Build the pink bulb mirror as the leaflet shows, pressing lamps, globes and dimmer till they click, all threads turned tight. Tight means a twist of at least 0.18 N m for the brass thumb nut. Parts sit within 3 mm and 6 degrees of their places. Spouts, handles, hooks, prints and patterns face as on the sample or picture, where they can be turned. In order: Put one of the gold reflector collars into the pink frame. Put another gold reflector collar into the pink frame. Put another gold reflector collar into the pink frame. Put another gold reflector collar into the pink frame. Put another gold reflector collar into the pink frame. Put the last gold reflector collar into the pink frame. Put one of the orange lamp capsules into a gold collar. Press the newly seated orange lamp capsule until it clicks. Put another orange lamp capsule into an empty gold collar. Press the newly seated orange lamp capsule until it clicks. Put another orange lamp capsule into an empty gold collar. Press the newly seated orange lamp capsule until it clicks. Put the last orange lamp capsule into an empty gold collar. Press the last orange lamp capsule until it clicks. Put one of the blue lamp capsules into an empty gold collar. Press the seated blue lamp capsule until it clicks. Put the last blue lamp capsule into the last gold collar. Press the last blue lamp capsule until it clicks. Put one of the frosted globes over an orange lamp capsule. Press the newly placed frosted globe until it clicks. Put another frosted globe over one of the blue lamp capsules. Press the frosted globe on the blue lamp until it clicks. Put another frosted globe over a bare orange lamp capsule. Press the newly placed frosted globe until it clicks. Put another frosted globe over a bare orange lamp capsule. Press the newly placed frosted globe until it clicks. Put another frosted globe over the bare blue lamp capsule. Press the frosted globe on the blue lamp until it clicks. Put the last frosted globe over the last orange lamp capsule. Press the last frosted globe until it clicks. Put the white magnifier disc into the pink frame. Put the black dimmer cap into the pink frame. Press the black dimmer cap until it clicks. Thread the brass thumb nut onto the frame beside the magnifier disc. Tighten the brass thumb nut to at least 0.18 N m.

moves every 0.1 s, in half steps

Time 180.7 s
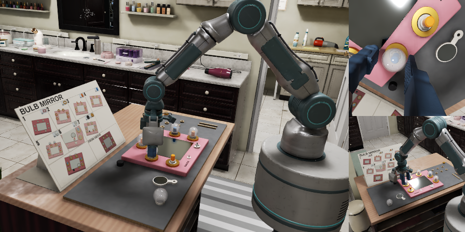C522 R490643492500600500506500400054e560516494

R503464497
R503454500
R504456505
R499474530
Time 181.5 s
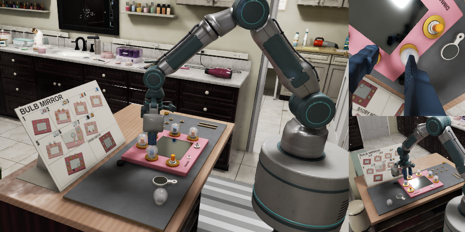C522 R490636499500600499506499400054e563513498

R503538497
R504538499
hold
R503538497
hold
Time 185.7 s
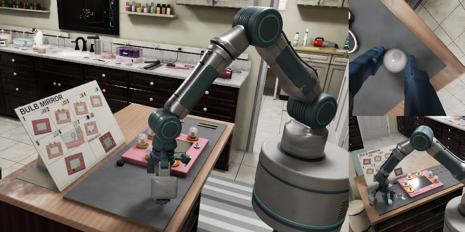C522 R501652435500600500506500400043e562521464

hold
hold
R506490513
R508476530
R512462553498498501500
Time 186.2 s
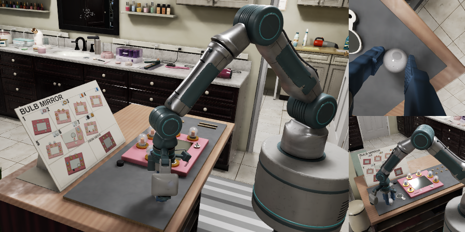C522 R502650438500600500506500400043e563519466

R516452571500496500500
R519450587
R521452595503496500500
R521460601503494500500
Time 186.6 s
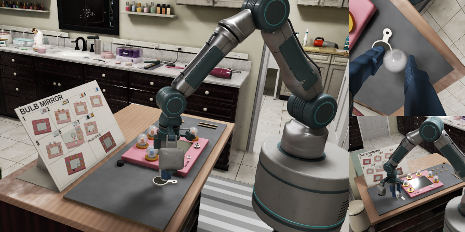C522 R505640455500600499509499400043e570510476

R520464604502494499500
R522476605502494499500
R522488602
R519500584503496500500
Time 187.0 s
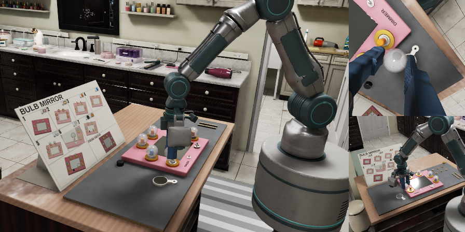C522 R509634476500600499513499401043e576504487

R514506562
R509506532
hold
hold
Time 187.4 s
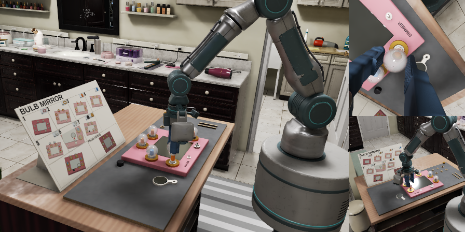C522 R511635484500600500514500401043e576503491

hold
R501514502498498501500
R503526503
R504532502
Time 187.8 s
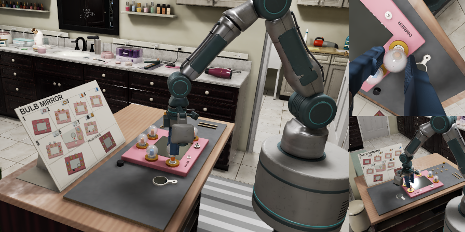C522 R511637484500600500515500401043e575504491

R504530499
R504524499
R503516500
R503512500
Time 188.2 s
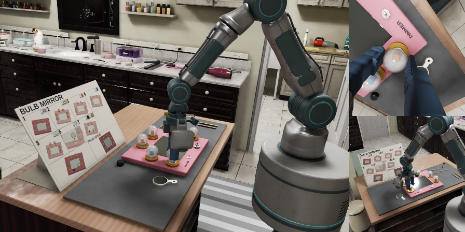C522 R511642484500600500515500401043e572506490

R503516500
hold
hold
R504506502
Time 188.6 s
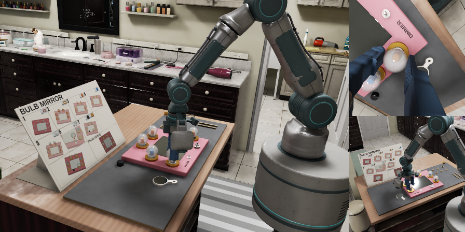C522 R511642484500600501515501401043e572507490

R507498502
hold
R506500500
R503504500
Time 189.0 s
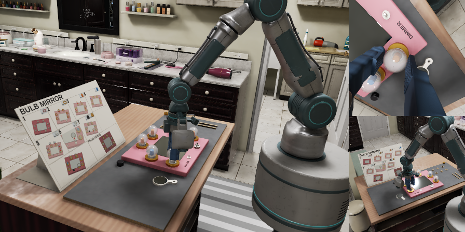C522 R511642485500600499515500401043e572506491

R503508500
R503512500
R502516499
hold
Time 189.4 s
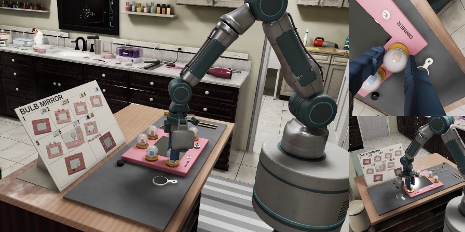C522 R511642485499600500515500401043e572506490

hold
R502506499
R500498500
hold
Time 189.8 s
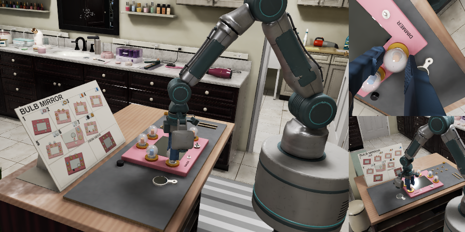C522 R511642484500600500515500401043e572506491

hold
R506504500
R504508499
R503512500
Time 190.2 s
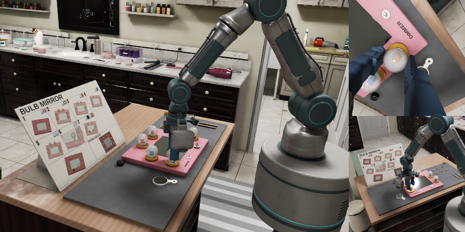C522 R511642485500600500515500401043e572506491

R503512500
R503508500
hold
hold
R502504499500500500510
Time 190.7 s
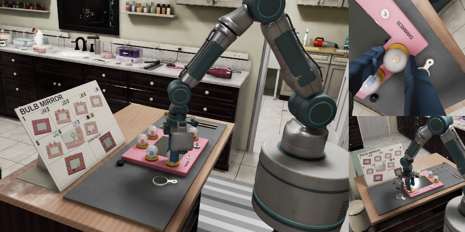C522 R511643485500600500515500401043e571507490

hold
hold
hold
R503500500
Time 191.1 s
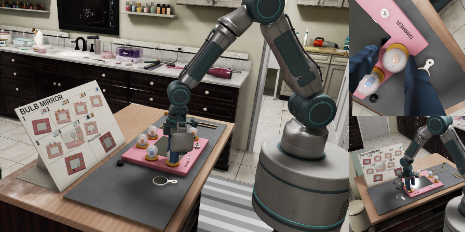C522 R511644484500600500515500401054e571507490

hold
hold
hold
R503500497
R503498495
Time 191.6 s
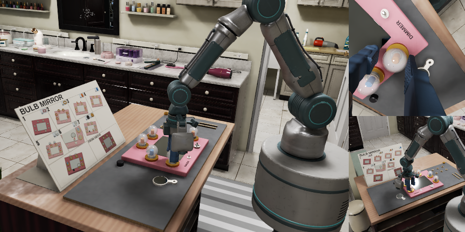C522 R511644484500600500515500401054e571507490

R503482495
R502466499
R503456500
R502458506
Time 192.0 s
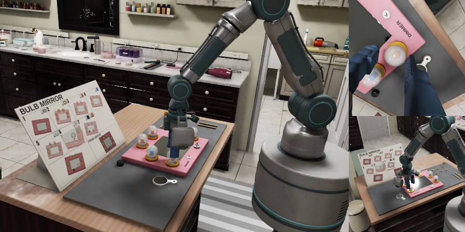C522 R511639484500600500515500401054e575504490

R499474530
R495494552
R497512542
R499522517
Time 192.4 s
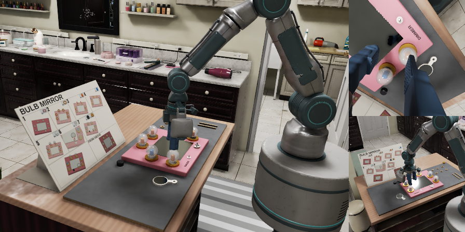C522 R510635491500600499515499401054e576504494

R502530499
R503538497
R504540499
hold
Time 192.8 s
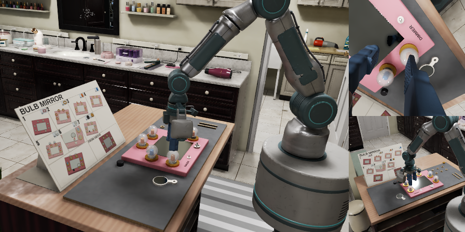C522 R510636491499600499515499401054e575504494

hold
R503520500
R503502497
R501488492502498499500
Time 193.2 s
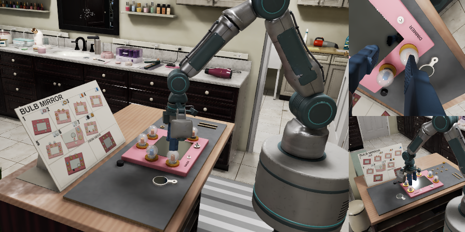C522 R510636491500600499515499401054e575504494

R499478480500494500509
R499472462497484500500
R496474446494476500500
R490492430494472500500
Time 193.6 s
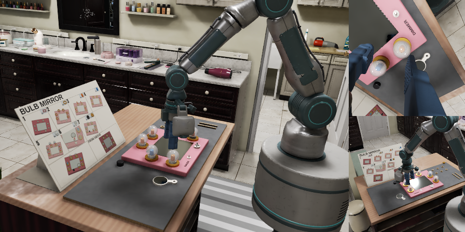C522 R508631484501600498525497403063e577503492

R486514420493468498500
R486536417493466498500
R486546420493468498500
R491546437493474498500
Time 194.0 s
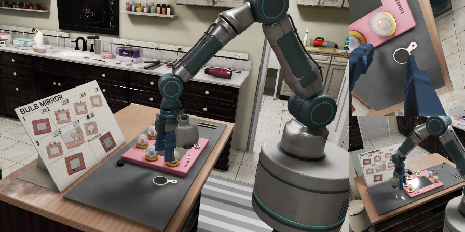C522 R505636468503600494546493412063e571508485

R495538454496482498500
R499520477497490500500
hold
hold
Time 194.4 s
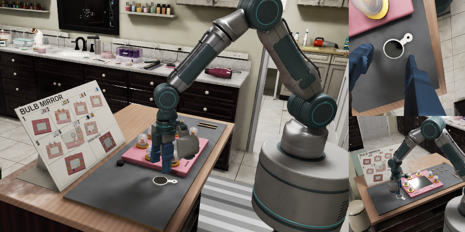C522 R504641462505600492554491416063e567512482

hold
R501516502
R503532500
R503550500
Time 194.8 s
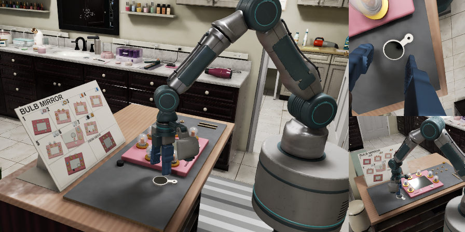C522 R504644462505600492554491416063e565513481

R503558500
R501554502
R500542503
R501526504
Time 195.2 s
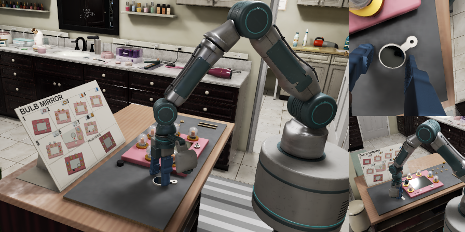C522 R504655462505600492554491416063e559518480

R503512503
R501504502
hold
R501502502500500500484
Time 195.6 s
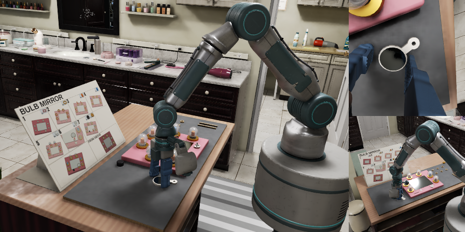C522 R504656462505600492554491416063e559519480

hold
hold
hold
hold
